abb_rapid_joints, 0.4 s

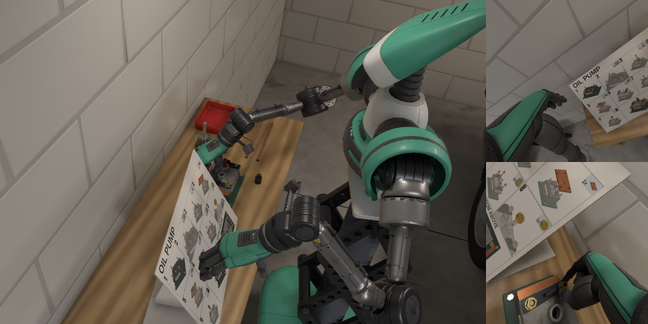R joints 34 29 -47 102 30 -68 21, 490 -49 85, 0 -1 -100, 88 48 0, 4, tips 14 33 124, 16 59 125, 7 43 74, -10 40 66, -21 39 59. L joints 2 57 41 118 66 -101 4, 372 466 342, 0 0 -100, -100 0 0, 96, tips 15 12 123, 21 -106 124, 4 -106 125, -13 -107 122, -28 -104 102. Torso joints 370. Base. Camera 390 1023 1132, 0 -74 -67, -99 -9 11
T_ROB_R: MoveAbsJ [33.7,28.7,-47.4,102.2,30.3,-68.2,21.1], vmax, fine, tool0;
T_ROB_R: g_MoveTo 3.7;
T_ROB_R: Set_thumb [14.1,32.6,124.1];
T_ROB_R: Set_index [15.7,59.4,125.0];
T_ROB_R: Set_middle [6.6,43.2,74.2];
T_ROB_R: Set_ring [-9.8,40.2,65.9];
T_ROB_R: Set_little [-21.0,39.4,59.1];
T_ROB_L: MoveAbsJ [1.6,56.6,41.1,117.7,66.1,-101.2,3.9], vmax, fine, tool0;
T_ROB_L: g_MoveTo 96.0;
T_ROB_L: Set_thumb [15.0,12.0,123.1];
T_ROB_L: Set_index [21.1,-105.6,124.2];
T_ROB_L: Set_middle [4.0,-106.2,125.3];
T_ROB_L: Set_ring [-12.6,-106.9,121.5];
T_ROB_L: Set_little [-28.1,-104.4,102.2];
Set_torso [370.2];
Set_base [0.0,0.0,0.0];

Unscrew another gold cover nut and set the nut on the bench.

T_ROB_R: MoveAbsJ [46.1,27.9,-50.9,82.4,75.6,-69.3,-46.8], vmax, fine, tool0;
T_ROB_R: g_MoveTo 0.0;
T_ROB_R: Set_thumb [16.4,53.5,117.2];
T_ROB_R: Set_index [18.7,41.7,118.1];
T_ROB_R: Set_middle [6.6,43.3,69.0];
T_ROB_R: Set_ring [-9.8,40.2,60.6];
T_ROB_R: Set_little [-20.2,40.5,54.8];
T_ROB_L: MoveAbsJ [1.6,56.5,41.3,117.6,66.1,-101.2,3.7], vmax, fine, tool0;
Set_base [0.0,0.1,0.0];
